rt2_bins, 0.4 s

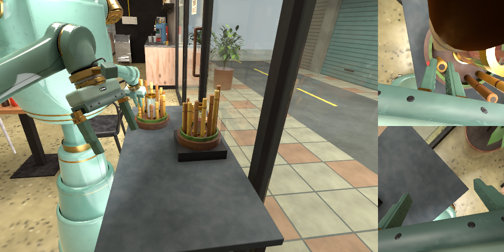R 416 -216 333, 40 0 -91, 0 -100 0, 110. L 17 427 130, -7 34 -94, 98 19 0, 16. Base. Camera 721 -544 567, -33 84 -44, 93 38 3

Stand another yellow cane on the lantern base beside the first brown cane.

0 128 128 128 128 128 128 0 128 128 121 128 128 128 254 128 128 128
